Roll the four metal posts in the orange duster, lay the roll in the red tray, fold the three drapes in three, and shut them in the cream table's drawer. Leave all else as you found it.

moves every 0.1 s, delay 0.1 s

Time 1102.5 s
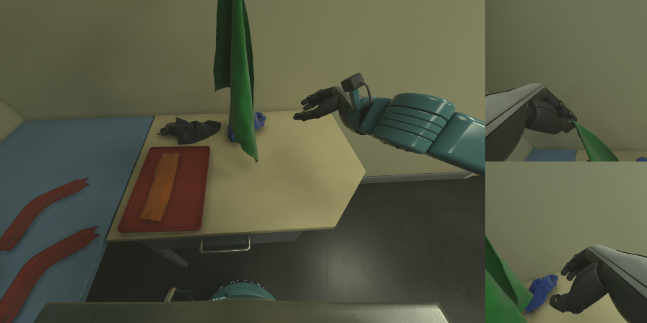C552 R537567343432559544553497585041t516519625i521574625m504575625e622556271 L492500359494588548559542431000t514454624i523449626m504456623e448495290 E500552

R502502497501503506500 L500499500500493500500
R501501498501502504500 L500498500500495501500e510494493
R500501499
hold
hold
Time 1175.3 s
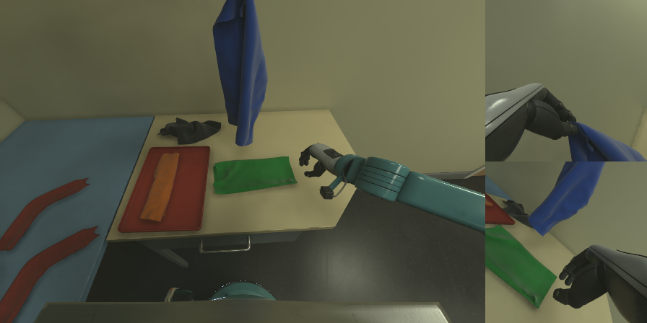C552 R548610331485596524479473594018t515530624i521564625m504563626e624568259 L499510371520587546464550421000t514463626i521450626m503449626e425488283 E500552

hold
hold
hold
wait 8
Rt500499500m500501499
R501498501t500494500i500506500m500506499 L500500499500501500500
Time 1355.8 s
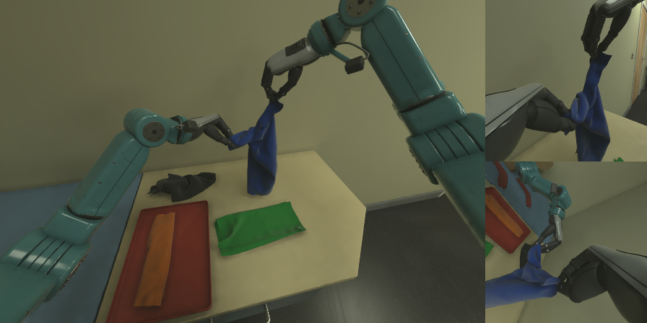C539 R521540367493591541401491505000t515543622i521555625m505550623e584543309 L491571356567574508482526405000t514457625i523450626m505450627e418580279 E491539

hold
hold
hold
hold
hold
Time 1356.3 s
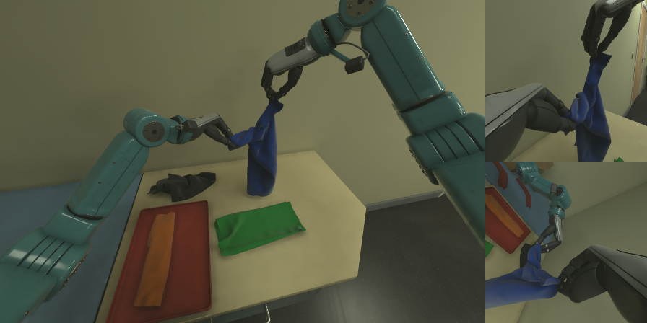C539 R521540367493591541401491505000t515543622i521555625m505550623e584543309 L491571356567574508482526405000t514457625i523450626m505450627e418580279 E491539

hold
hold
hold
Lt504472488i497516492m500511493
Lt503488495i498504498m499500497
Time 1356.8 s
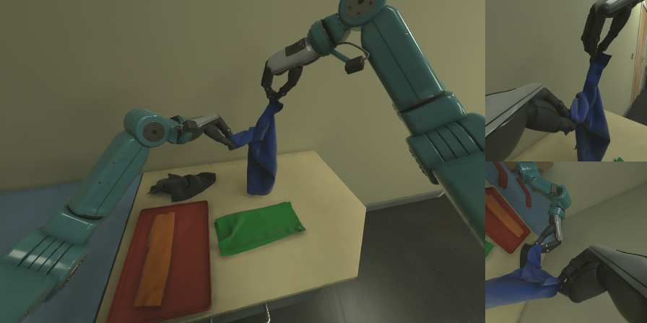C539 R521540367493591541401491505000t515543622i521555625m505550623e584543309 L491571356567574508482526405000t514457625i522450626m505450627e418580279 E491539

Lt501510499i499487500m498490497
Lt501516500i501481501m498483499
Lt501523499i499479499m499485499
Li500486499m499486500
Lt500509499i499495499m499493499
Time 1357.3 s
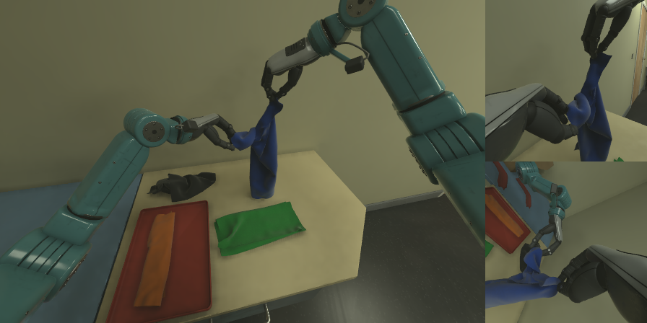C539 R521540367493591541401491505000t515543622i521555625m505550623e584543309 L491571356567574508482526405026t515473625i521430626m505433626e418580279 E491539

Lt500502500m500497500
Li500501500
hold
hold
hold
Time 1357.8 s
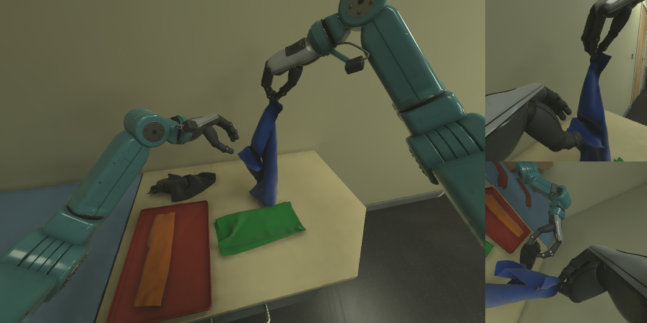C539 R521540367493591541401491505000t515543622i521555625m505550623e584543309 L491571356567574508482526405035t515478624i521428625m504428625e418580279 E491539

hold
hold
hold
hold
hold
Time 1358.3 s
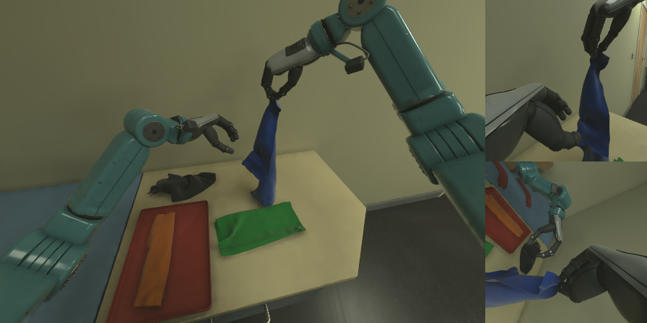C539 R521540367493591541401491505000t515543622i521555625m505550623e584543309 L491571356567574508482526405035t515478624i521428625m504428625e418580279 E491539

hold
hold
L497500499499500499500
L493501498498499497500
L489503496496498495500
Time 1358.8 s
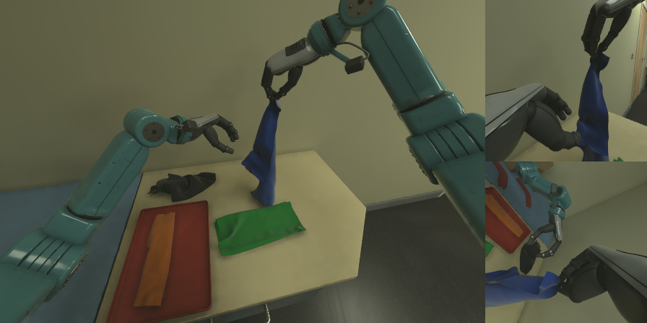C539 R521540367493591541401491505000t515543622i521555625m505550623e584543309 L491571356568573507483525405035t515478624i521428625m504428625e417581278 E491539

L486504495495498493500
L484504494495497492500
L483504495495497491500
L483503495495497491500
L484504495495497492500
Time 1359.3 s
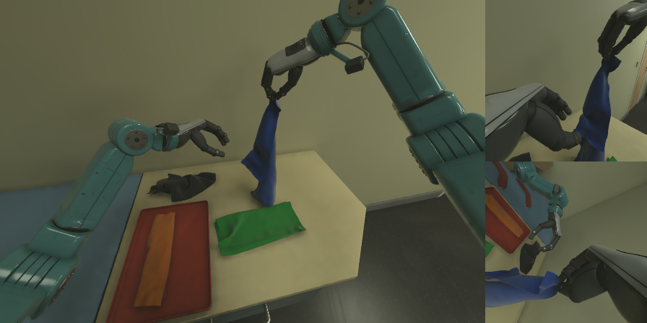C539 R521540367493591541401491505000t515543622i521555625m505550623e584543309 L483572353577564505491518402035t515478624i521428625m504428625e412586273 E491539

L488503495496498494500
L492502497497499495500
L495501499
hold
L500500500
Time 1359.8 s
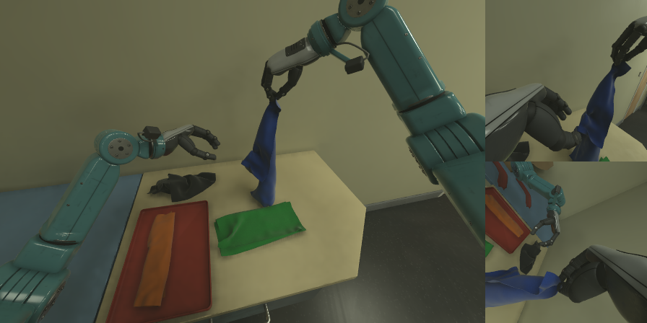C539 R521540367493591540401491505000t515543622i521555625m505550623e584543309 L478573351582557504495514401035t515478624i521428625m504428625e410588269 E491539

hold
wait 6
R500496499500502500500 L499501498500498499500
R499493498499504501500 L498502495499495498500
R499488496497506503500 L497505491498492497500
R499484494495507505500 L496506489498490496500
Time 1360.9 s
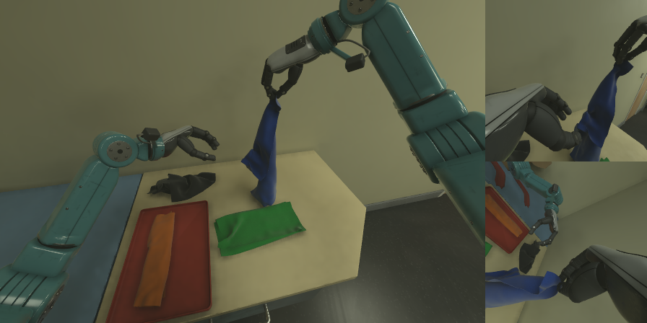C539 R521538366494592540401490509000t515543622i521555625m505550623e584541309 L478574350583555507500513401035t515478624i521428625m504428625e410591267 E491539

R500481494495509505500 L496507487498488496500
R500481494496509505500 L496507487498488496500
R499481494496509505500 L496507487498488495500
R500482494496510505500 L496507487498488495500
R500485495497510505500 L498506489499490496500
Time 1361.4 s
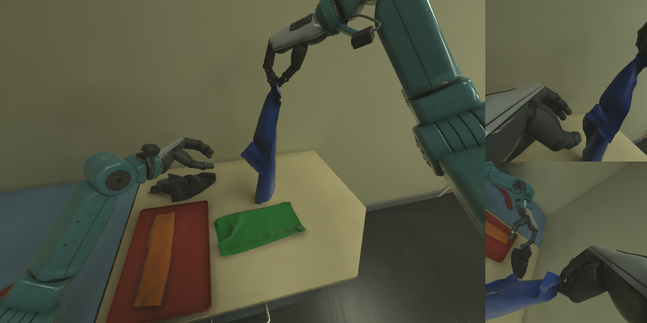C539 R520528362491594532406482528000t515543622i521555625m505550623e584537308 L476577343584548525525508403035t515478624i521428625m504428625e411600256 E491539

R500490495498511505500 L499505491499492497500
R500495496498512505500 L501504493499493497500
R501498496498513504500 L503503494500494497500
R501499496499513503500 L503503495500495498500
R500499496499513503500 L503503495500495498500
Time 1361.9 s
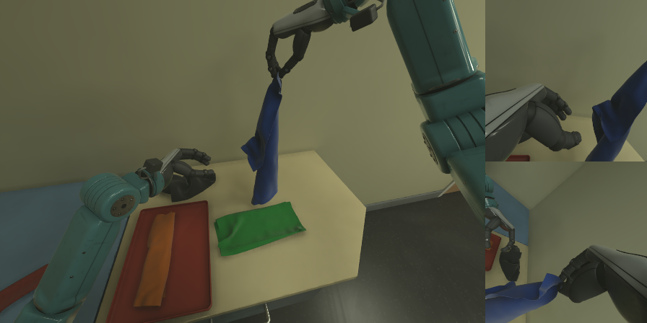C539 R520525360490595531415476546000t515543622i521555625m505550623e586537308 L476579340582544535536506407035t515478624i521428625m504428625e416606251 E491539

R500499496499512504500 L503503495500495498500
R500499496499512504500 L503503495500495498500
R501499496499513504500 L504502495500495498500
R501499496500513504500 L503502494500495498500
R500499496500513504500 L503503495500495498500e508506492
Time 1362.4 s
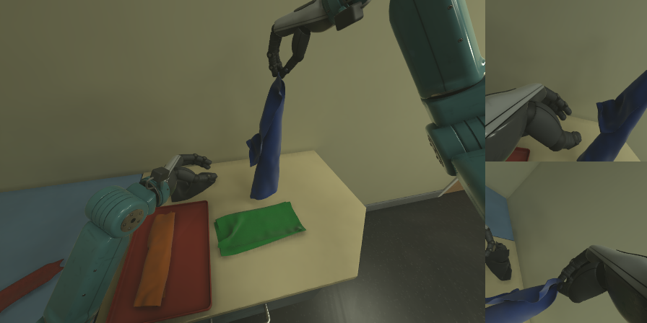C539 R521524358491594532430472566000t515543622i521555625m505550623e588537307 L477580337580541543545504411035t515478624i521428625m504428625e422610246 E491539

R500499496500513503500 L503503495500495498500e508506492
R500499496500513503500 L503503495500495498500e507505493
R501499496501512504500 L503503494500495498500e505505493
R501499496501512504500e502496499 L503503495501494498500e504504493
R501499496501513503500 L504503495501494498500e504503493
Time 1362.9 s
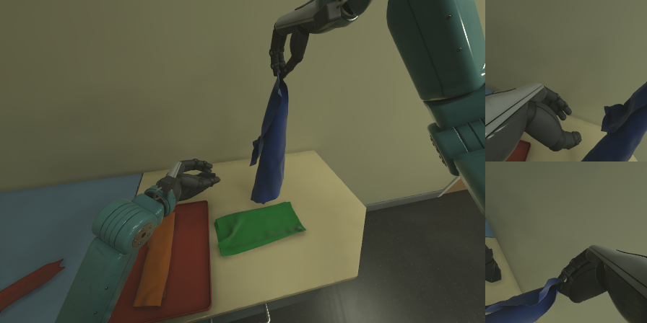C539 R521524356492594534449467579000t515543622i521555625m505550623e589536307 L479581335577538551554503416035t515478624i521428625m504428625e425613242 E491539

R500499495501513503500 L503503495500495498500e504503494
R499499495501512504500 L503502495500495498500e505503494
R500499496501512504500 L503502495501495498500e505503494
R501499496502513503500 L504503495501495498500e504503494
R500499496502513503500 L503503495500495498500e505503494
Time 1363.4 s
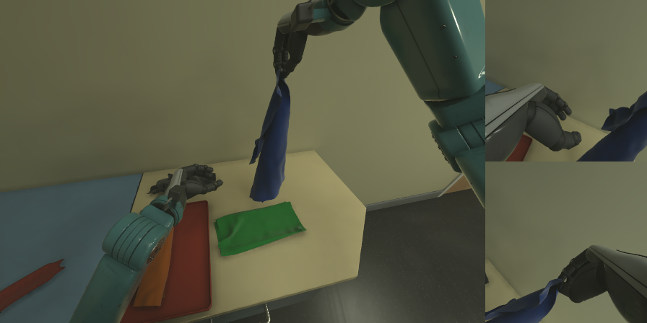C539 R521523353495592538474462589000t515543622i521555625m505550623e587534307 L480583332573534559563502422035t515478624i521428625m504428625e427614239 E491539

R500499496502512503500 L503503495500495498500e505502494
R500499496502512503500e496491500 L503503495501495498500e504502494
R500499496502512502500e498487499 L503502495501495498500e504502495
R500499496501509502500e499487498 L502501496501496499500e502501498
R500499498501506501500e500491498 L502501497500497499500e499500500
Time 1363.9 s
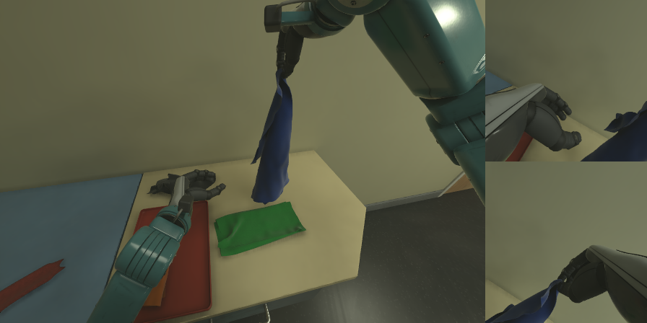C539 R522523352499591542495458591000t514543622i521555625m505550623e585529307 L482584330568531566569500428035t515478624i521428625m504428625e429615237 E491539

hold
R500500500500501500500
hold
hold
hold
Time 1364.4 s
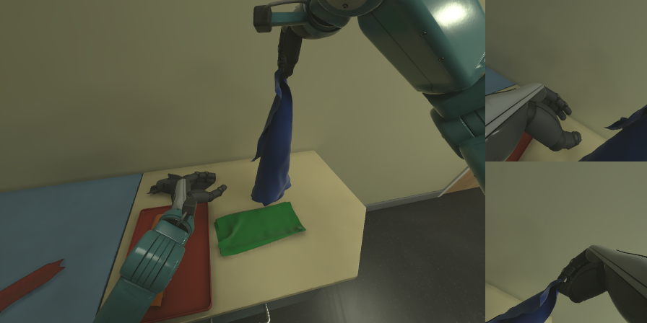C539 R522523351500591542498458591000t514543622i521555625m505550623e585528307 L482584330568531567570500429035t515478624i521428625m504428625e429615237 E491539

hold
hold
hold
hold
hold
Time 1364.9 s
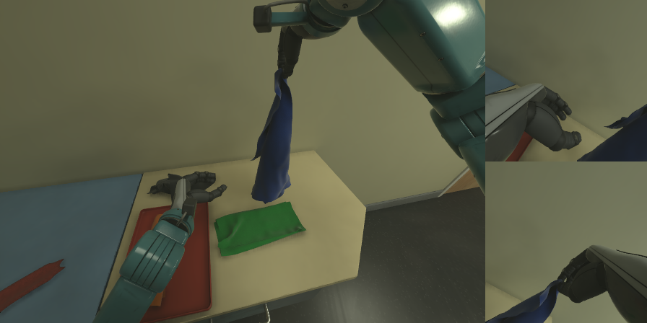C539 R522523351500591542498458591000t514543622i521555625m505550623e585528307 L482584330568531567570500429035t515478624i521428625m504428625e429615237 E491539

hold
hold
hold
hold
hold
hold
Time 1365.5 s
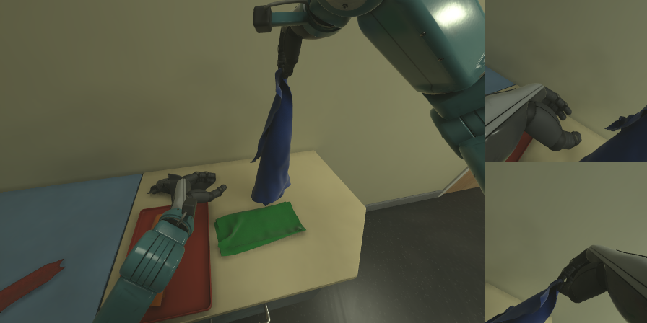C539 R522523351500591542498458591000t514543622i521555625m505550623e585528307 L482584330568531567570500429035t515478624i521428625m504428625e429615237 E491539

hold
hold
hold
hold
hold
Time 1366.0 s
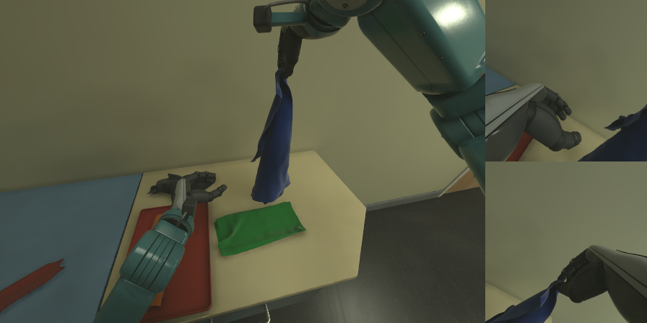C539 R522523351500591542498458591000t514543622i521555625m505550623e585528307 L482584330568531567570500429035t515478624i521428625m504428625e429615237 E491539

L503502503501499500500e502500502
L508503506501497499500e504500505
L513504509502496498500e507499509
L515504510502495498500e508498512
L515505511502495498500e509497513
